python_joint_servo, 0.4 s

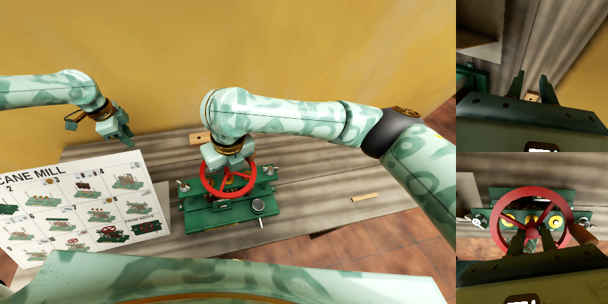R joints 76 10 -83 109 115 -123 -72, 350 18 206, 1 0 -100, 50 -86 1, 30. L joints 102 60 -121 93 116 -68 -21, 481 359 152, 5 -13 -99, 93 36 0, 32. Torso joints 376. Base. Camera 125 5 621, 57 4 -82, 6 -100 0
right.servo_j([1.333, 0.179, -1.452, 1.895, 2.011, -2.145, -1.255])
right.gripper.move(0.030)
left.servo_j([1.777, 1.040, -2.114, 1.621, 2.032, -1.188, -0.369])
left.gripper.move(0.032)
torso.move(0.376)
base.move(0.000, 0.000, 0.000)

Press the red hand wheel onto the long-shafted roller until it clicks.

right.servo_j([1.284, 0.180, -1.461, 1.877, 1.950, -2.130, -1.286])
right.gripper.move(0.000)
left.servo_j([1.776, 1.039, -2.114, 1.617, 2.034, -1.187, -0.372])
